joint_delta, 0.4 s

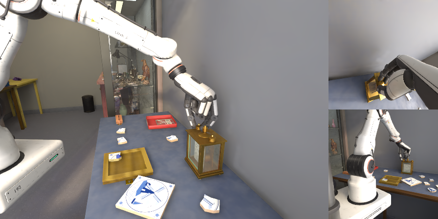R joints -20 26 90 -50 50 54, 733 161 156, -1 0 -100, 91 -41 -1, 13, tips 21 49 177, 34 82 178, 9 84 178, -14 61 79, -31 60 72. Torso joints 508. Base. Camera 627 -439 398, -4 95 -30, 100 4 -1

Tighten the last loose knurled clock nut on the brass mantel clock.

R515485520552441417502t500499500i500501500m500501500r500500500l501499500 B500500500
